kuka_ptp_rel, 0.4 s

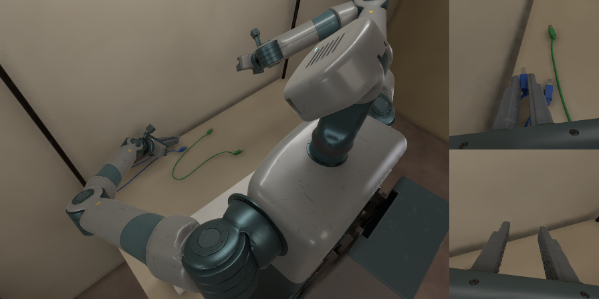R joints 112 65 -123 135 -140 83 107, 598 -417 319, 66 -34 -67, -48 -88 -3, 46. L joints 63 19 -93 65 -56 29 -67, 704 -82 49, 15 -80 -59, -98 -18 0, 12. Torso joints 824. Base. Camera -31 335 997, 44 -44 -78, -71 -70 0

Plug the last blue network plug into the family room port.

R: PTP_REL {A1 -7.92, A2 -17.99, A3 2.98, A4 -6.90, A5 6.10, A6 10.69, A7 18.39}
L: PTP_REL {A1 8.81, A2 8.69, A3 -4.71, A4 12.67, A5 -2.23, A6 -2.91, A7 10.94}
L: GRIP(0.0)
